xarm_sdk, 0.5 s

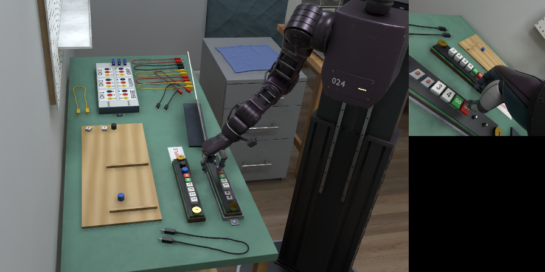R 244 -305 63, -1 1 -100, 72 -69 -1, 18, tips 12 18 104, 13 60 105, 5 37 62, -9 34 56, -18 33 50. Base. Camera 1223 226 896, -73 -42 -54, -54 84 7
arm.set_servo_cartesian([244.0, -304.6, 63.4, -179.3, -0.1, 46.1])
arm.set_gripper_position(187)
arm.move_thumb(12.4, 17.9, 104.3)
arm.move_index(13.1, 59.7, 105.0)
arm.move_middle(4.9, 36.7, 62.0)
arm.move_ring(-8.5, 33.6, 55.7)
arm.move_little(-17.8, 32.9, 50.1)
base.move(0.0, 0.0, 0.0)

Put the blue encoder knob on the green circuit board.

arm.set_servo_cartesian([341.2, -379.3, 81.5, -179.8, -0.3, 59.3])
arm.set_gripper_position(177)
arm.move_thumb(12.3, 18.4, 104.8)
arm.move_index(13.0, 59.5, 105.0)
arm.move_middle(4.8, 36.9, 61.7)
arm.move_ring(-8.7, 33.7, 54.9)
arm.move_little(-17.5, 32.8, 50.1)
base.move(0.1, 0.0, 0.0)
